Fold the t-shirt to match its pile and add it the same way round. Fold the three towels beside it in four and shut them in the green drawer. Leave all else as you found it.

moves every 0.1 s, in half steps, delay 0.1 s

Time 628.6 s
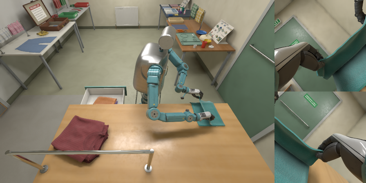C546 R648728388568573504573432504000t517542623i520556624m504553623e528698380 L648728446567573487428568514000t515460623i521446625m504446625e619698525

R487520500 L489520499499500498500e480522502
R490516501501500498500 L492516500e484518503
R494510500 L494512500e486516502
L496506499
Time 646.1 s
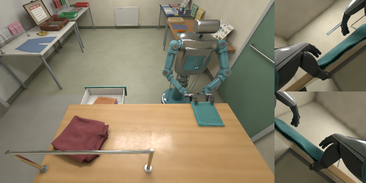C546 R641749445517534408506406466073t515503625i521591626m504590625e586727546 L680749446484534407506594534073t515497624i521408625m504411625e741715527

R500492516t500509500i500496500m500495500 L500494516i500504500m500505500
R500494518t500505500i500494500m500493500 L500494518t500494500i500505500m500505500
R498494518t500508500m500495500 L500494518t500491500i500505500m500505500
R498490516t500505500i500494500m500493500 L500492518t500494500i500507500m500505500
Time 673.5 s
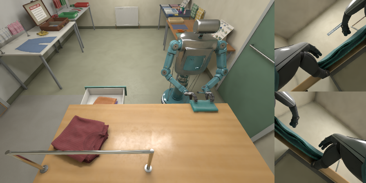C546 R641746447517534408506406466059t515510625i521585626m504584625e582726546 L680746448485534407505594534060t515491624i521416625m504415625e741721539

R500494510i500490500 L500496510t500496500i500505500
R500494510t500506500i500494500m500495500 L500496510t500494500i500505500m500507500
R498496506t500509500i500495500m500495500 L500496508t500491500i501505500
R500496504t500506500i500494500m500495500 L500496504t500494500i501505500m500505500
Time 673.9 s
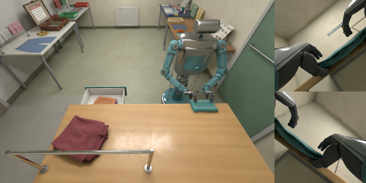C546 R640744450517534408506406466045t515516625i521577626m504577625e580726548 L680744450485534407505594534046t515484625i521423625m504423625e742721541

R500496502m500495500 L500496502i500505500m500505500
Rt500504500i500495500m500495500 Lt500496500i500505500m500505500
Rt500505499i500497499m500498500 L500498500t500498500i500502500m500501500
Rt500502500i500499500m500498500 Lt500491498i500506499m500502499
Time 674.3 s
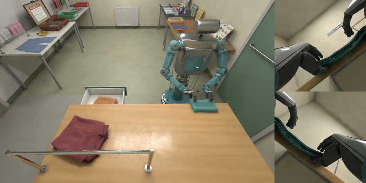C546 R641744450517534408506406466035t515521625i521571626m504572625e580726549 L680744450485534407505594534036t515479625i521429625m504428625e743721541

Rt500503499i500496499 Lt500499500i500501500m500501500
Rt500508498i500493499m500497499 Lt500494499i500505499m500503500
Rt499500500i500501500m500499500 Lt500502501i500498501m500501501
Rt500498501 Li500498500
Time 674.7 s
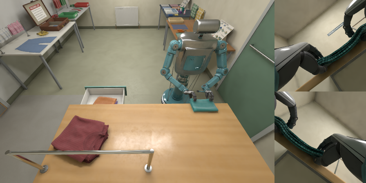C546 R640744450517534408506406466026t515527623i521566625m504570625e580726549 L680744450485534407505594534028t515475624i521432625m504430625e743721541

Rt500496501
Rm500501500
hold
Rt500501500m499500500 L500500498t500498499m500501499
R500500498t500506499i500497499m500498499 L502500496t500494499i500502500m500502499
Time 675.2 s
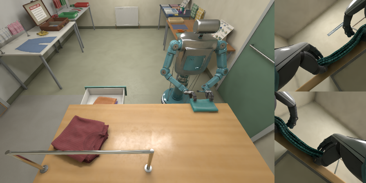C546 R640744450517534408506406466032t515523624i521570625m504570625e580726549 L680744450485534407505594534032t515476625i521430625m504430626e743721541

R498500496t500504500i500497500m500496500 L502502494500502500500t500495500i500503500m500505500
R498502496t500504500i500496500m500496500 L502504496i500504500
R500504498500502502500t500503501m500496501 L500504498t500497500i500504500m500504500
R500504500t500503500i500496500m500496500 L500504500i500504500m500503500
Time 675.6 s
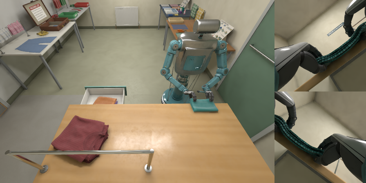C546 R640744449517534408506406466024t515528624i521567625m504567625e580726548 L680744449484534407506594534023t515472624i521433625m504434625e743721540

R500504502t500501500i500499500m500499500 L500504502t500499500i499500500m500501500
Rt501509498i500494499m500497499 L500504502t500492498i500504499m500503499
R500502500t501516495i500490497m500495498 Lt501484495i500509497m500506498
Rt501517495i499490497m500494498 Lt501483495i500510497
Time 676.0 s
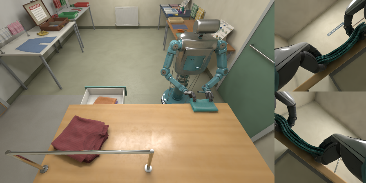C546 R640745449516534408506406466015t516533624i521563625m504564625e581726548 L680745450484534407506594534016t516467623i521436625m504437625e742721540

Rt501510497 Lt501489497
Rt501509497 Lt501490497i499507498m500504499
Rt501513495i500490497m501495498 Lt501487495i499509497m500506498
Rt502514495m501494498 Li499510497
Ri500489497 Lt502486495i500510497
Lm501506498
Rt501515494m500494498 Li500511497
Ri499489496 Lm501507498
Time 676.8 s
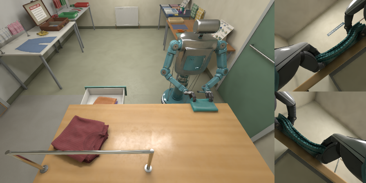C546 R640745449516534408506406466008t516538623i521560625m505561624e581726548 L680745450484534407506594534008t516462623i521440624m504440625e742721540

Lt502485495
Rm500494498
Lt502484494i499511496m500507497
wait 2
R500492502504500500500m500494498 L500492500504500498500t502484494
R500482504508500500500 L500482502508500498500
R500474506514500502500e494506530 L500472506514498498500
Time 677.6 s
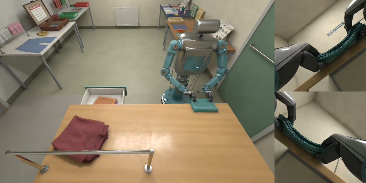C546 R640744449516535408506406465008t516538623i520560625m504560625e581726549 L680745450484535408506594535007t515462623i520440625m504440625e743721541

R498468508518500502500t502516494i500488496e498508540 L500468508518498496500
R498462510520498504500 L500464510520500496500
R500460510522498504500 L500460510520500496500
R498460508522500504500m500493498 L498460510522500496500e522490500
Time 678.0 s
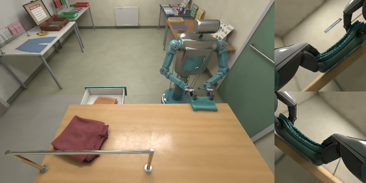C546 R640738451516547413508412454007t516537623i521559625m504560625e580728556 L680738451486547413508588546007t515462623i520440625m504441625e748720544

R498462508522502504500 L498462510522500496500e520488492
R498464510522500504500t501517494 L498464508522500496500
R500466510522498504500 L500466508522500496500
R500468510524500506500 L498468510524500496500i500511496
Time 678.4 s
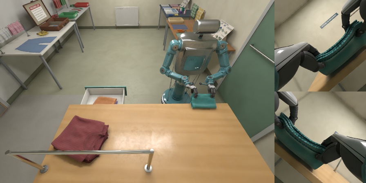C546 R640730454515561422510421440007t516537623i521559625m504559625e580728559 L680731454487561422510579560007t515463623i520440624m504441625e752717543

R500472512524500506500i499488496 L498470512524500496500
R500474512524500504500t501518493 L498472512524500496500
R500474514524500504500 L498472514524498496500
R500474516524500504500m500493497 L498474516522498496500
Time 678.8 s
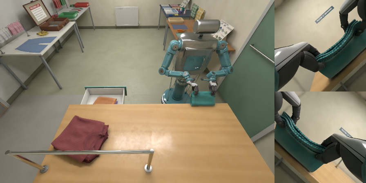C546 R640724457512576436513434426007t516536624i521558625m504559625e576726549 L679724457490576435513565575007t516463623i521441624m504441625e754714537

R498474516524500504500 L498474516522500496500
R498474518522500504500 L498474518524500496500e494484468
R498474520522502504500t501519493 L498476520524498496500e490484466
R498476522524502504500 L496478522524498496500
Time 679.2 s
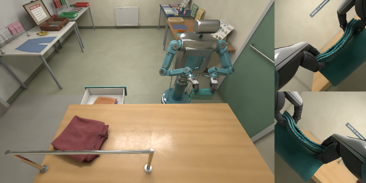C546 R639719461510586449515448416007t516536624i521558625m503558625e578724542 L679719462492586449514551585007t516463623i521441624m504441625e752711530

R498480524524500504500 L496480524524498498500
R498482526524500504500 L498482526524500496500
R498484526524502506500m501494498 L498484526522500496500m500506498
R498490528524502506500 L496490528522498496500
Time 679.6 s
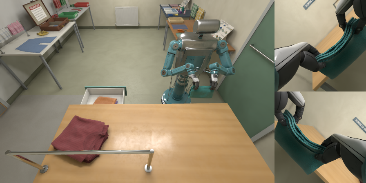C546 R639715467507593463516462409007t516536624i521558625m503558624e581723538 L678715467494593463514537592007t516463623i521441624m504442625e749710526

R498494530522500504500 L496494530524498496500
R498496534522500504500i500489496e516492478 L496496534524500496500t502482493
R498496536524502504500t501521492e510486472 L498496536522500496500
R496498536522502504500e510488476 L498498536522500496500i500510497
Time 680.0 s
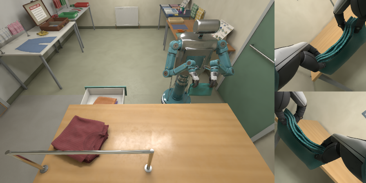C546 R638714474504598479516479404007t516535624i521557624m504558625e586722533 L678714474497598479515521597007t516463624i521441624m504442625e744709522

R504494534518498502500i499489496e502486474 L496498534520500496500
R526482524506490498500e446438424 L496498526514500498500m500506498
R516490518506492500500e380370384 L498498518510500498500i499510497
R480512514514506504500e378358408 L498500512508500498500
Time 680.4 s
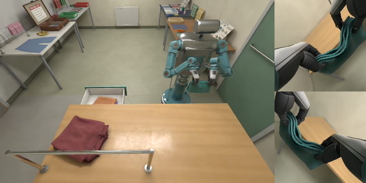C546 R641711481503599490519489402007t516535624i521557624m504558625e582715523 L677713482499600493515507599007t516464624i521442624m504442625e740709520

R470514508512510502500e432416462 Lt502481493
R488506504506504500500e478474492 Li500511496m501506497
Lt502480492
hold
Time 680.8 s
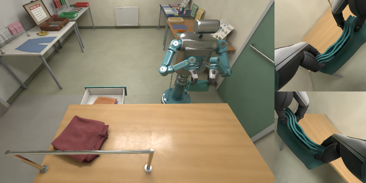C546 R637713484501600496516496401007t516535624i521557624m504558625e566696511 L677713484500600496515504599007t516464624i521442624m504443625e738709519

hold
hold
hold
hold
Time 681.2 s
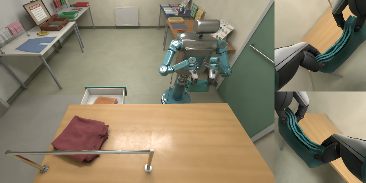C546 R637713483501600496516496401007t516535624i521557624m504558625e566696511 L677713483500600496515504599007t516464624i522443624m505443625e738709519

hold
hold
hold
hold
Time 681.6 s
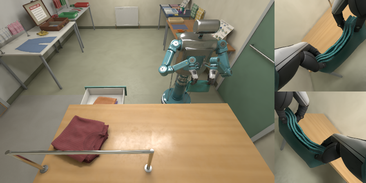C546 R637713483501600496516496401007t516535624i521557624m504558625e566696511 L677713483500600496515504599007t516464624i522443624m505443625e738709519

hold
hold
hold
hold
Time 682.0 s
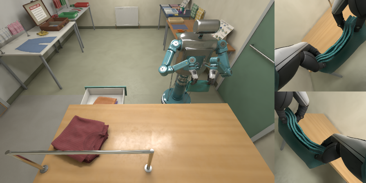C546 R637713483501600496516496401007t516535624i521557624m504558625e566696511 L677713483500600496515504599007t516464624i522443624m505443625e738709519

hold
hold
hold
hold
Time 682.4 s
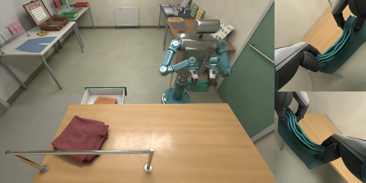C546 R637713483501600496516496401007t516535624i521557624m504558625e566696511 L677713483500600496515504599007t516464624i522443624m505443625e738709519

hold
hold
hold
hold
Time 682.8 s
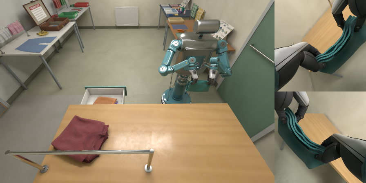C546 R637713483501600496516496401007t516535624i521557624m504558625e566696511 L677713483500600496515504599007t516464624i522443624m505443625e738709519

B500498500
B500495500
B499491500
B499486500
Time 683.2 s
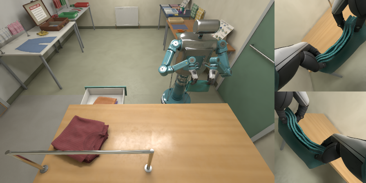C546 R637713483501600496516496401007t516535624i521557624m504558625e565696511 L676713483500600496515504599007t516464624i522443624m505443625e737709519

B499481500
B499477500
B498472500
B498468500
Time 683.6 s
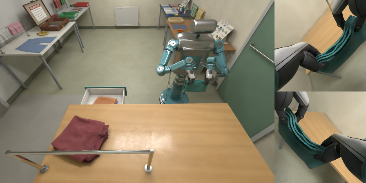C546 R628713484501600496516496401007t516535624i521557624m504558625e557696512 L668713484500600496515504599007t516464624i522443624m505443625e730709520

B498464499
B497459499
B497455500
B497452500
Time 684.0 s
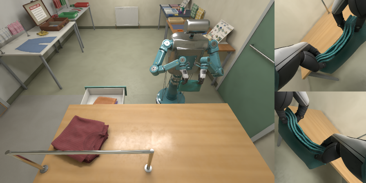C546 R612713485501600496516496401007t516535624i521557624m504558625e541696513 L652713485500600496515504599007t516464624i522443624m505443625e713709520

B497449499
B496446499
B496442500
B496439500
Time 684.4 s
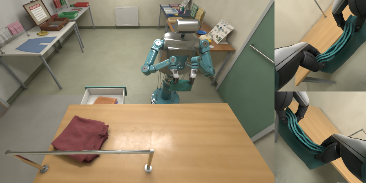C546 R589713486501600496516496401007t516535624i521557624m504558625e518696515 L629713486500600496515504599007t516464624i522443624m505443625e691709522

B496437499
B496435499
B496433499
B496431499
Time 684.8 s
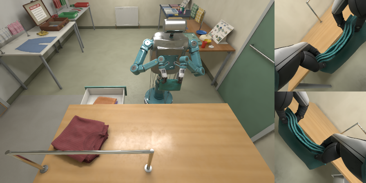C546 R557713488501600496516496401007t516535624i521557624m504558625e482696517 L597713488500600496516504599007t516464624i522443624m505443625e655709524

B495430499
B495429500
B495428500
B496427499
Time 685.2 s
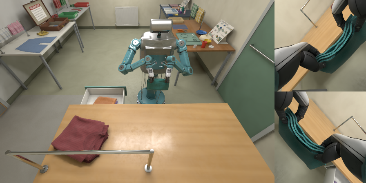C546 R529713490501600496516496401007t516535624i521557624m504558625e458696519 L569713490500600496516504599007t516464624i522443624m505443625e631709525

B496427499
B495427499
B495428499
B495429499
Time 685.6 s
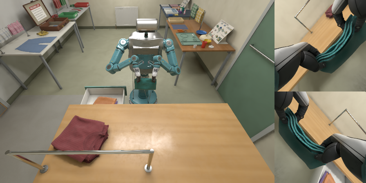C546 R496713493501600496515496401007t516535624i521557624m504558625e425696521 L536713492500600496516504599007t516464624i522443624m505443625e598709527

B496430500
B496431500
B496433499
B495436499
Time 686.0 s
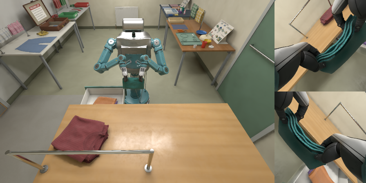C546 R464713495501600496515496401007t516535624i521557624m504558625e393696524 L504713494500600496516504599007t516464624i522443624m505443625e566709529

B496438499
B496440499
B496442500
B497446500
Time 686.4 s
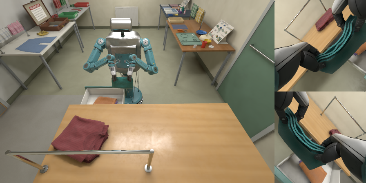C546 R433713497501600496515496401007t516535624i521557624m504558625e359696526 L472713497500600496517504599007t516464624i522443624m505443625e531709532

B497449499
B497453499
B497457500
B497460500
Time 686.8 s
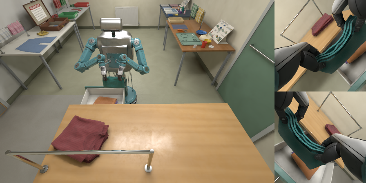C546 R413713499501600496515496401007t516535624i521557624m504558625e342696528 L452713498500600496517504599007t516464624i522443624m505443625e514709533

B498464500
B498469500
B498473499
B499478499
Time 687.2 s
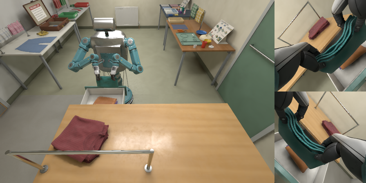C546 R396713500501600496515496401007t516535624i521557624m504558625e325696529 L436713499500600496517504599007t516464624i522443624m505443625e498709534

B499482500
B499487500
B499492500
B500496500
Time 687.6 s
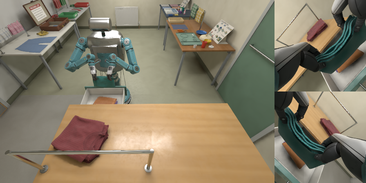C546 R388713501501600496515496401007t516535624i521557624m504558625e317696530 L427713500500600496517504598007t516464624i522443624m505443625e490709535

hold
hold
hold
hold
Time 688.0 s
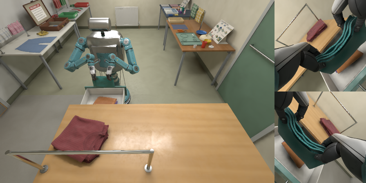C546 R387713501501600496515496401007t516535624i521557624m504558625e316696530 L426713500500600496517504598007t516464624i522443624m505443625e489709535

hold
hold
hold
R500506498500502500500 L500506496500502500500
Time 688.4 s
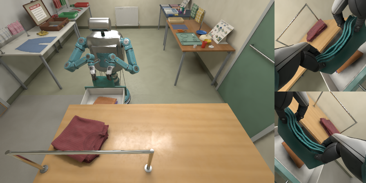C546 R387713501501600496515496401007t516535624i521557624m504558625e316696530 L426713500500600496517504598007t516464624i522443624m505443625e489709535

R502514498502504500500 L502514490502504500500
R504522496502506500500 L504522484502504500500
R504526494502508500500 L504526480502506500500
R504530496502510500500 L502530480502508500500
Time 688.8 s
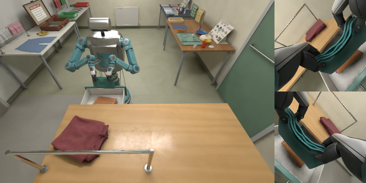C546 R387716500501600497512497401007t516535624i521557624m504558625e317698531 L427716498500600497519503598007t516464624i522443624m505443625e490710536

R504534496504510502500 L502534480502508500500
R502536496504510502500 L502536484502508500500
R502538496502512500500 L502538488504508500500
R502538498502510500500 L502538492504508500500
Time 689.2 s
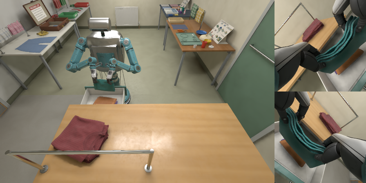C546 R388723499500600499504499400007t516535624i521557624m504558625e318701532 L427723494500600499525501597007t517464624i522443624m505443625e494711539

R500538498504506500500 L502536496502506500500
R500538498504502500500 L500538498504502500500
R500538500504500500500 L500540498504500498500
R498540500504500500500e494506510 L500540500504500498500
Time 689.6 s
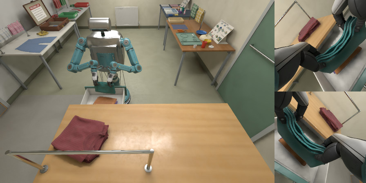C546 R388732499500600501499501400007t515535624i521557624m504558625e319704535 L427732493500600502528498596007t517464624i522443624m505443624e496712542

R498540500504500500500e494504508 L500540500504500498500
R500540500506500500500 L500538500504500498500
R500540498508500500500 L500538498506500498500
R500536496508500500500m500494498 L500536496508500498500
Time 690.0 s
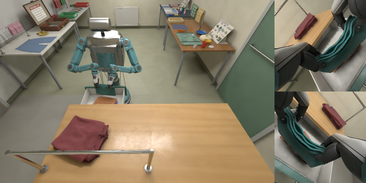C546 R388741499500600506499506400007t515535624i521557624m504558625e318706538 L427741493502600505528494596007t517464624i522443624m505443624e496714545

R498532494508500500500 L500532494508500498500
R498526494508500500500 L500526494508500498500
R498518496506500500500 L500518496506500500500
R500508498504500500500 L500508498
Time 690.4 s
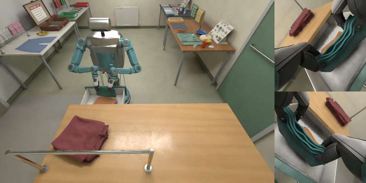C546 R388748498500599511499511401007t515535624i521557624m504557625e318707539 L427748492504599511528488595007t517464624i522443624m505443624e495715545

R500502500 L500502500
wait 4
Ri499489496
hold
R498500494502500500500 L500502494502500498500
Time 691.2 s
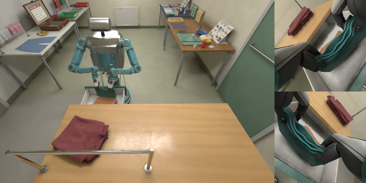C546 R388748498500599512499512401007t515535624i520556624m504557625e318707539 L427748492503599511528488595007t517464624i522443624m505443624e495715545

R498502488504502500500i500489496 L498502488506500498500
R498504480508502500500 L498504480508500498500
R498506474510500500500 L498506474510500496500
R496508470512500500500t502522492 L496510468512500496500
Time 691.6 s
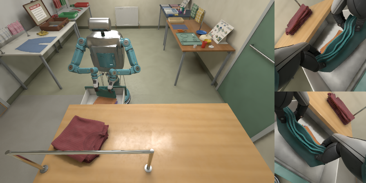C546 R388749495500599516499516401007t515535624i521556624m504557625e319707538 L427749489505599516528484595007t517464624i522443624m505443624e493714543

R494512468514500500500 L493512466514500496500
R493514466514500500500 L496514468512500496500
R496518468512500500500 L498518468512500496500
R496520468512500500500 L496520470512500496500
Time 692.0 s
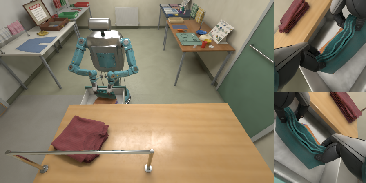C546 R387752488500596527499527404007t516535625i521556624m504557625e322705534 L426753482508596526527472592006t517464624i522443624m505443624e485711536

R496522470512500500500m501494498 L496522470510500498500
R496524472510500500500 L496524472510500498500
R496524474508500500500 L496524474510500496500
R496526474508500500500t502523491i499489496m500494497e514492488 L496526474508500496500
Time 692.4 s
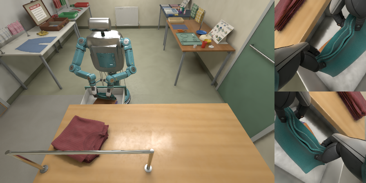C546 R386757482500594534499534406007t516535625i521556624m505557625e325704532 L425757477510594534527465590006t517464624i522443624m505443624e481710532

R496528476508500500500 L498528476506500498500
R496528478508500500500 L498528478506500498500
R496528480506500500500 L498528480506500498500
R496528482506500500500 L498528482506500498500
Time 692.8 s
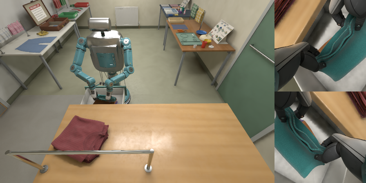C546 R385763477501592540499540408007t516535625i521556624m504556624e329703529 L424763472512591539526460588006t517464624i522443624m505443624e474707529

R498528486506500500500 L498528484504500498500
R498524490 L500524488504500498500
R498518492502500500500 L500518492
R498510496 L500508496
